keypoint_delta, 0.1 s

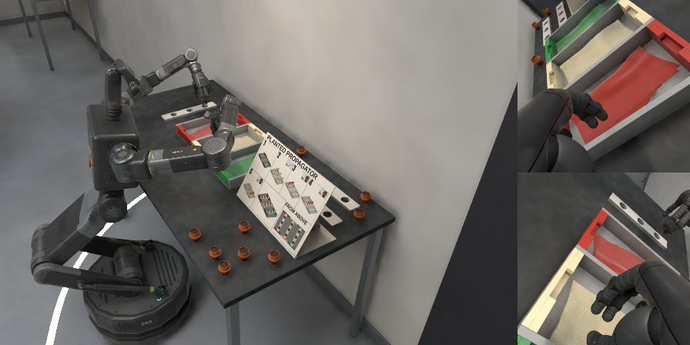R -176 1015 1678, 0 100 0, -54 0 84, 16, tips 15 31 124, 24 62 125, 6 62 125, -10 40 66, -21 39 60. L -300 1030 2075, 0 100 -1, -55 1 84, 79, tips 15 1 124, 23 -94 125, 6 -93 125, -10 -40 66, -21 -39 60. Base. Camera 1157, 0 59 81, 100 -1 0

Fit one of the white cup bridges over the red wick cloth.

R500500500502500496498500504t500500500i500500500m500501500r500500500l500500500 L485504518504499494495499508t500492501i500505501m500504500r500500499l500499499 B500500500
